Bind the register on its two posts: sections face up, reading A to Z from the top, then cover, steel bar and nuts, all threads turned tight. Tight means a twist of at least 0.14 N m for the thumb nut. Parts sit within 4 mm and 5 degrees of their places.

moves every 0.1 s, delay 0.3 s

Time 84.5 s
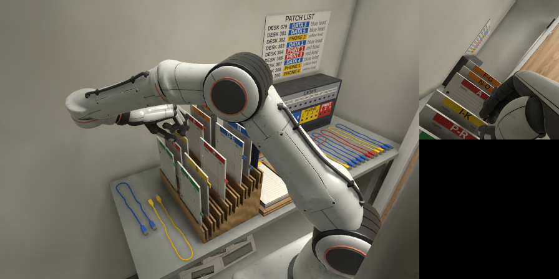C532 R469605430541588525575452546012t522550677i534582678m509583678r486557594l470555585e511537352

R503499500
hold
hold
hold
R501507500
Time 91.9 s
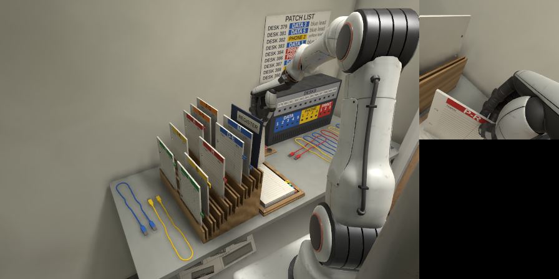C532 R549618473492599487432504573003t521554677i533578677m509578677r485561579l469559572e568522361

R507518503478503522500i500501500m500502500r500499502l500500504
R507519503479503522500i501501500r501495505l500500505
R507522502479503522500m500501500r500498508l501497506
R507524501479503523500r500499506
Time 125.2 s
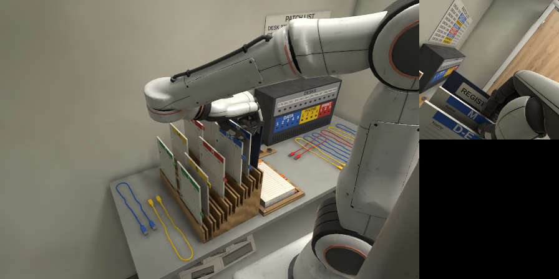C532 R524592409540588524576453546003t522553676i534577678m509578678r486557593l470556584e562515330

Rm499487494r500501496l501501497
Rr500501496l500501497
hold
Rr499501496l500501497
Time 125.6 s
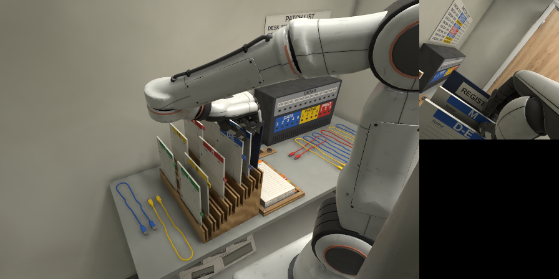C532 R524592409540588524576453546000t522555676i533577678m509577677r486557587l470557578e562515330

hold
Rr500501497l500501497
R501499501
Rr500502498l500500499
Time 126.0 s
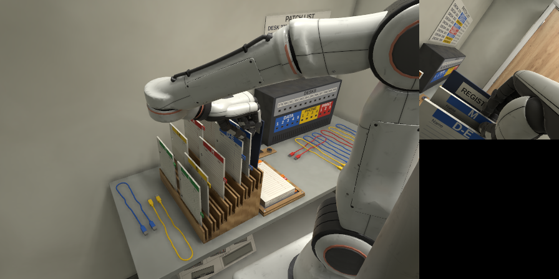C532 R524592409540588524576453546000t522555676i533577678m509577678r486558582l470559574e562515330

hold
hold
hold
hold
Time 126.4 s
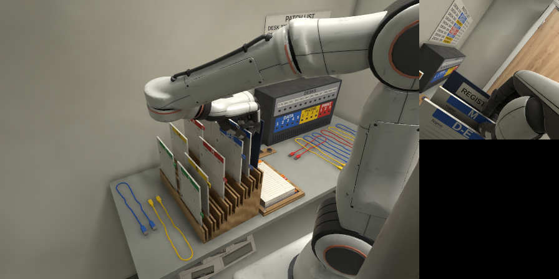C532 R524592409540588524576453546000t522555676i533577678m509577678r486559580l469559572e562515330

hold
hold
hold
hold
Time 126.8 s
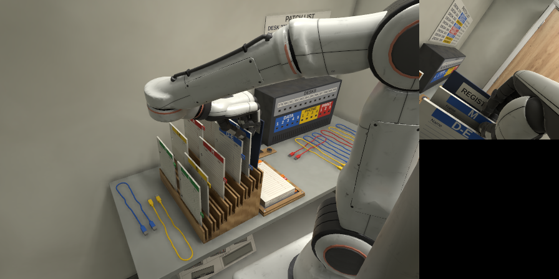C532 R524592409540588524576453546000t522555676i533577678m509577678r486560579l469559572e562515330

hold
R503494501497500505500
R506488502494500511500
R509480504491500517500
R510474505488500521500
R510468505489500521500
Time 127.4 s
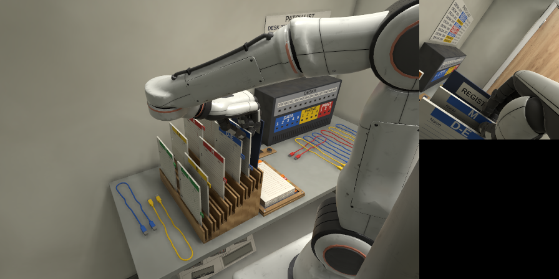C532 R524592409538590522577456547000t522555676i533577678m509577678r486560579l469559572e563515329

R510464505492500517500
R511455506494500512500
R514444508496500509500
R516439509496500508500t503527490i498489496m499490496r499501500
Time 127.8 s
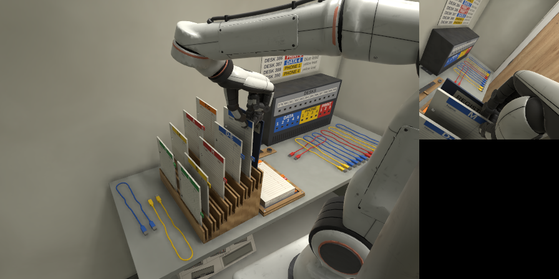C532 R526582410511599506585488551000t521554676i533575677m509575677r486560579l469559572e574516321

R517438509496500507500
R517437511496500507500
R516439513497499506500
R515449521499494502500
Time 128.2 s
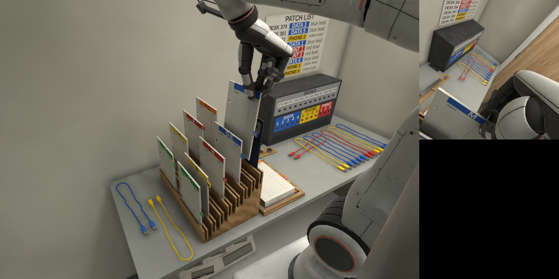C532 R530559413495600497585506552000t521554676i533575677m509575677r486561580l469559572e574516317

R515457530503489498500
R515465541506484493500
R516472549509479490500
R517488552509476491500
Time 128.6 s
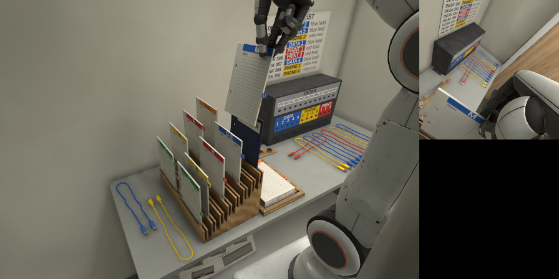C532 R537533419487599492582516555000t521555676i533575678m509575677r485561580l469559572e567515325

R519503549508474494500
R519523545505473498500
R518540541503473501500
R513553534501472502500
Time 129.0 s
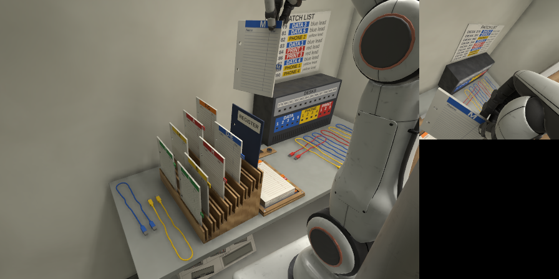C532 R544522439500600498563501578000t521555676i533575678m509575677r485561580l469559572e562516334

R508559527501472501500
R503562521501473501500t503528488m499491495
R500564518501473502500
R498566515501473502500
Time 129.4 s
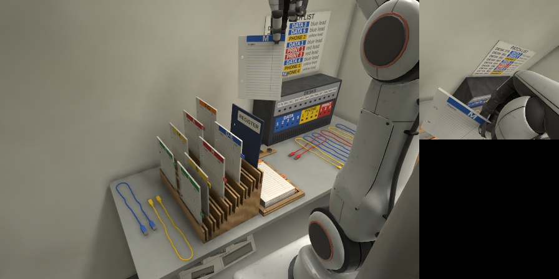C532 R551537457502600499525501597000t521555676i533575678m509575677r485561580l469559572e564515332

R496565512501473501500
R495566511500473501500
R494565511500474501500
R494565510499475501500
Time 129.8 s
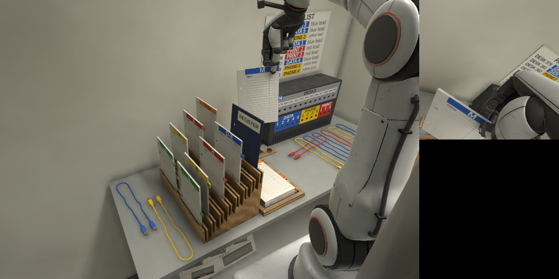C532 R552564466502600498483502599000t521555676i533576678m509575677r485561580l469559572e565516334

R495561508499477501500
R496553505499483501500
R497544503500489501500
R497534500500494501500
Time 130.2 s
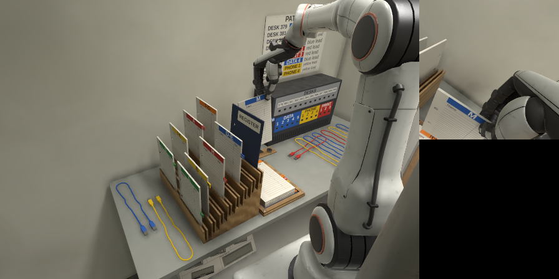C532 R550591471503600498446503584000t521555676i533576678m509575677r485561580l469559572e566517345

R498524498500497501500
R499512498
hold
hold
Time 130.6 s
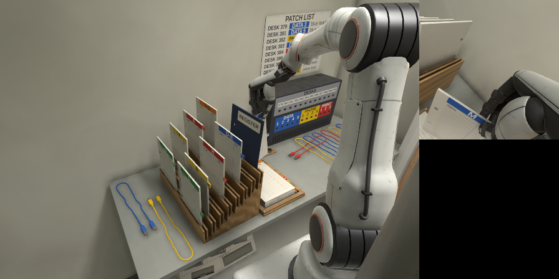C532 R549611474503600498431504572000t521555676i533576678m509575676r485561580l469559572e567520355

R500501498t502520492i498491496m500493497
R500501499499500501500t500507498i499497499m500497499
R502503500494501505500t500499500i500501500m500501500
R504505502488502509500t500499500i500502500
